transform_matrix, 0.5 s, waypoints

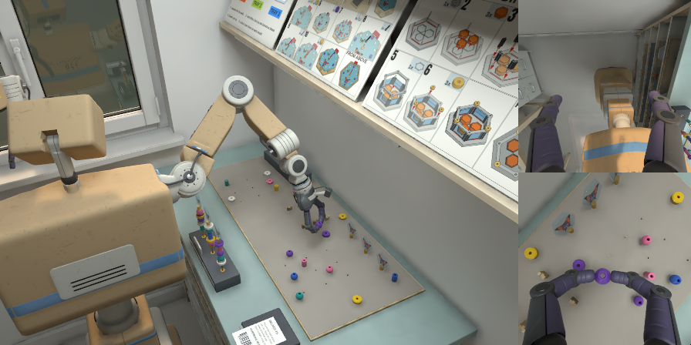R -74 -654 87, -30 -24 -92, -63 78 1, 18, tips 0 -20 130, 0 15 130. L 398 98 320, 0 0 -100, 0 -100 0, 126, tips 0 75 146, 0 -74 147. Base. Camera -953 -87 1001, 77 -32 -56, -42 -91 -5
right matrix: -0.716 -0.628 -0.305 -0.074 -0.582 0.779 -0.236 -0.654 0.385 0.008 -0.923 0.087; gripper: 0.018; thumb: 0.000 -0.020 0.130; index: 0.000 0.015 0.130
left matrix: 1.000 -0.001 -0.001 0.398 -0.001 -1.000 0.004 0.098 -0.001 -0.004 -1.000 0.320; gripper: 0.126; thumb: 0.000 0.075 0.146; index: 0.000 -0.074 0.147
base: 0.000 0.000 0.000

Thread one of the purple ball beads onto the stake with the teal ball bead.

right matrix: -0.598 -0.771 -0.219 0.047 -0.726 0.637 -0.259 -0.683 0.339 0.004 -0.941 0.110; gripper: 0.015; thumb: 0.000 -0.019 0.129; index: 0.000 0.012 0.129
left matrix: 1.000 -0.001 -0.002 0.397 -0.001 -1.000 0.003 0.098 -0.002 -0.003 -1.000 0.320
base: 0.000 0.000 0.001
